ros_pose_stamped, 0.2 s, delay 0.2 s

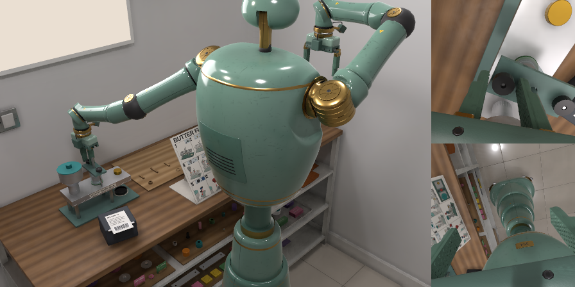R 347 26 582, 0 0 -100, 0 -100 0, 110. L -299 672 200, 0 0 -100, 18 -98 0, 34. Base. Camera -934 -829 1113, 58 65 -48, 73 -68 -3
right_pose: {position: {x: 0.3468, y: 0.0261, z: 0.5819}, orientation: {x: -1.000, y: 0.000, z: 0.001, w: 0.000}}
right_gripper: {position: 0.1100}
left_pose: {position: {x: -0.2990, y: 0.6717, z: 0.2003}, orientation: {x: -0.996, y: -0.091, z: 0.000, w: 0.001}}
left_gripper: {position: 0.0344}
base: {forward: 0.0000, left: 0.0000, turn_left: 0.000}

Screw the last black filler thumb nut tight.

right_pose: {position: {x: 0.3470, y: 0.0260, z: 0.5818}, orientation: {x: -1.000, y: 0.000, z: 0.001, w: 0.000}}
left_pose: {position: {x: -0.2985, y: 0.6714, z: 0.2007}, orientation: {x: -0.840, y: -0.543, z: 0.001, w: -0.003}}
